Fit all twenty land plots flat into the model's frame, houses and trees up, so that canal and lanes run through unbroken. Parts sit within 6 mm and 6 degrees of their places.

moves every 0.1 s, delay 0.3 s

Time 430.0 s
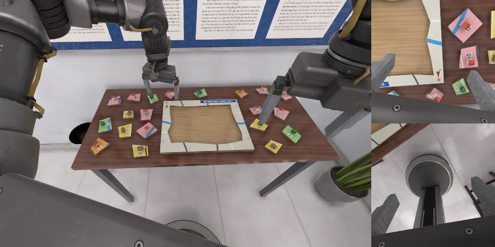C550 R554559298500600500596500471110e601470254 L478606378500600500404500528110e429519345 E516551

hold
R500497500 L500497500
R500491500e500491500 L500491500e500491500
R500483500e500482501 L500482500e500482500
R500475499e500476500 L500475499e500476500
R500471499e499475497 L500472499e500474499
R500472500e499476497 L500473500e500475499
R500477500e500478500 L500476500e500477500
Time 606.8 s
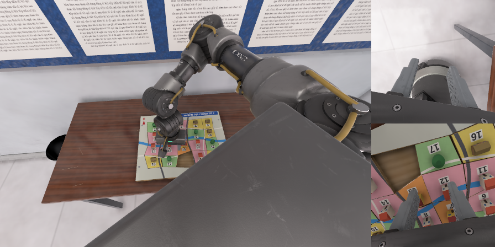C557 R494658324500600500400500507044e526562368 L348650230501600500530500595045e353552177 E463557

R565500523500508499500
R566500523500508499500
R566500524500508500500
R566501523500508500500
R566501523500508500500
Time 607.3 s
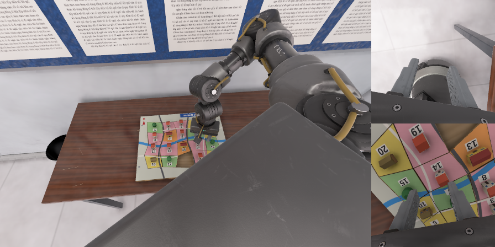C557 R527659335500600500402500521044e569560369 L348650230501600500530500595045e353552177 E463557

R566500524500508500500
R566500524500508500500
R565500524500508500500
R566500524500508499500
R566500524500508499500
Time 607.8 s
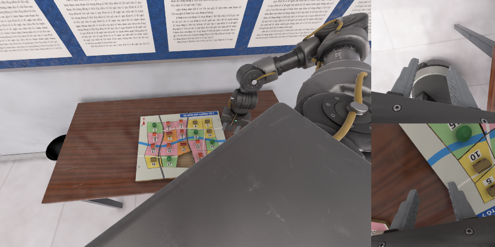C557 R563659348499600499406499535044e611555349 L348650230501600500530500595045e353552177 E463557

R566500524500508500500e531494459
R563500522501508500500e525497465
R554500519501507500500e517499474
R541500514500505499500e509499485
R527500510500504499500
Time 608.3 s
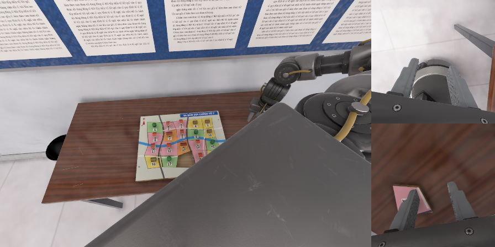C557 R595659359499600500412499548044e630552328 L348650230500600500530500595045e353552177 E463557

R514500506
R505500502
hold
hold
hold
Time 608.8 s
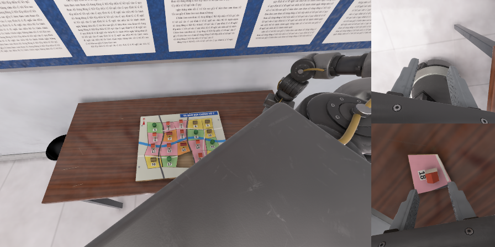C557 R605659363500600499414500552044e632552323 L348650230500600500530500595045e353552177 E463557

hold
hold
hold
R499500500
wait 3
R499509497
R497519495
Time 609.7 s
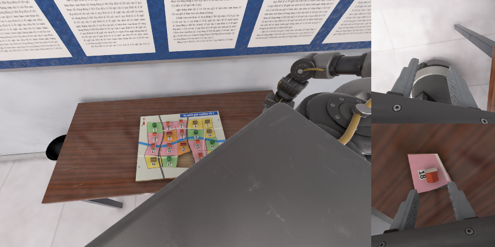C557 R605659363500600500414500552044e632552324 L348650230500600500530500595045e353552177 E463557

R497527495
R497528496
R499523497
R500514499
R500506500501500501500
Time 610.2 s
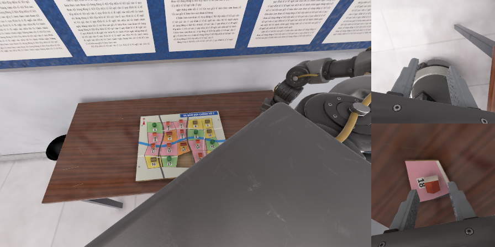C557 R604669361500600499414500552044e629553329 L348650230500600500530500595045e353552177 E463557

R500502500
hold
R500500500500500500470
hold
R500500500
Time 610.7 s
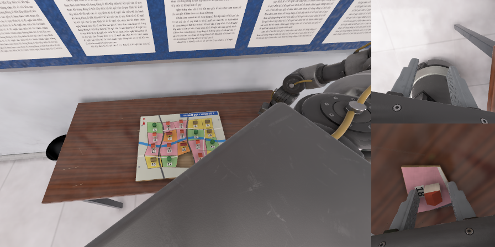C557 R603673361499600500414499552044e627553332 L348650230500600500530500595045e353552177 E463557

hold
hold
hold
R500500500500500500492
hold
hold
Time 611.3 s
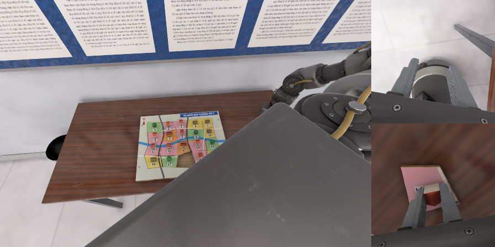C557 R604673361499600500414500552021e627553332 L348650230500600500530500595045e353552177 E463557

R500489500
R498477500
R492463497500503500500
R481457494500506500500
R463466489500510500500
R447481485499513500500
R437493483499515499500
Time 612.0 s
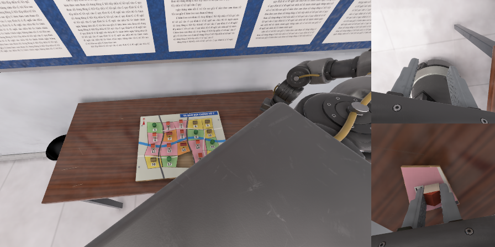C557 R599658359499600501417499556021e632551324 L348650230500600500530500595045e353552177 E463557

R436498483499515500500
R436500482499515500500
R435500481499516501500
R435500481500516500500
R436500481500515500500
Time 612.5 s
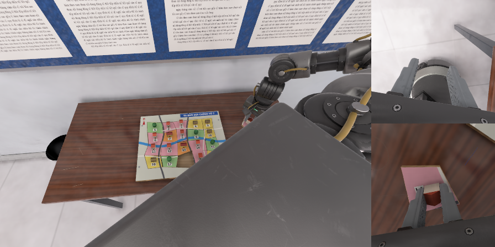C557 R571655352500600500432500573021e621553339 L348650230500600500530500595045e353552177 E463557

R437500481500515500500e432509545
R437499480499516501500
R437499477500516500500
R440500473500515500500e414507528
R443500467500515500500e407505519
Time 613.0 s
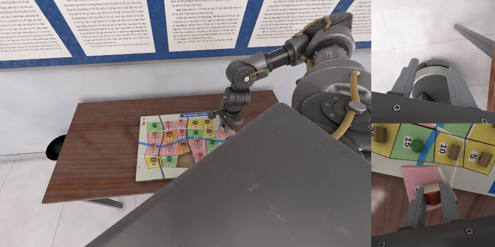C557 R539655343500600500454500589021e590558362 L348650230500600500530500595045e353552177 E463557

R446499463499516500500e408505509
R451501457499516500500e409510499
R456505455499515500500
R465515462500512501500
R476523474500508501500
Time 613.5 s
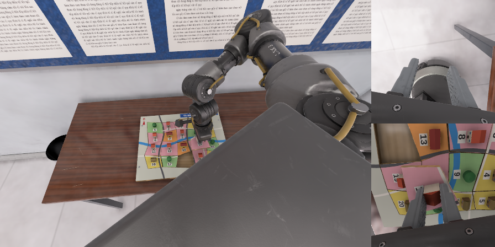C557 R509656324500600500481500598021e545562371 L348650230500600500530500595045e353552177 E463557

R489524487
R497518496500502500500
R501509500
R500503501500500500500
R500500500
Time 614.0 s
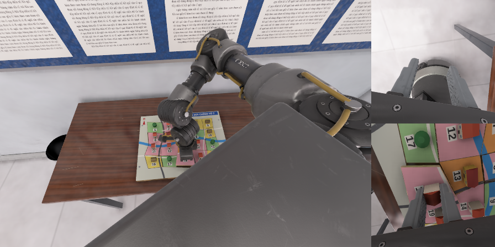C557 R500665315500600500491500600021e526573365 L348650230500600500530500595045e353552177 E463557

hold
hold
hold
hold
hold
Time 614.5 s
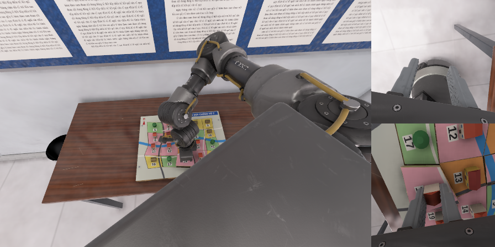C557 R500665315500600500491500600021e526573365 L348650230500600500530500595045e353552177 E463557

hold
R501504499
R502509499500501500500
R502512499
R501511500
R500508499
R499506499
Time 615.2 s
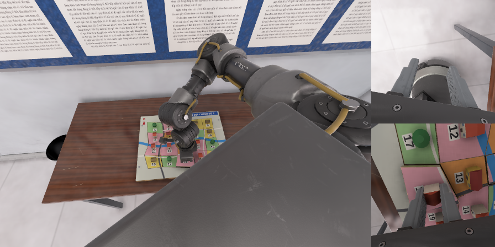C557 R501668315500600500492500600021e527576365 L348650230500600500530500595045e353552177 E463557

R499503499
hold
hold
hold
R500500499500500500523
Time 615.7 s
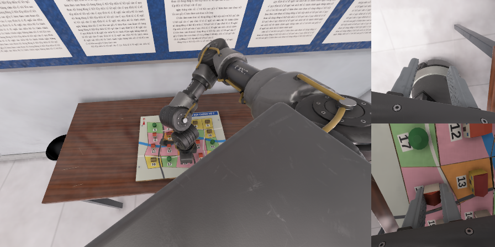C557 R501671315500600500492500600021e528578364 L348650230500600500530500595045e353552177 E463557

hold
hold
hold
hold
hold
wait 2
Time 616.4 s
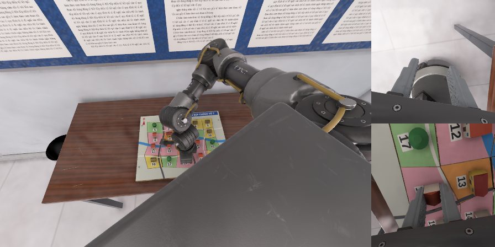C557 R501671314500600500492500600039e527578364 L348650230500600500530500595045e353552177 E463557

R500495501
R501484501
R502470503
R505458507e494454510
R513456518e510443515
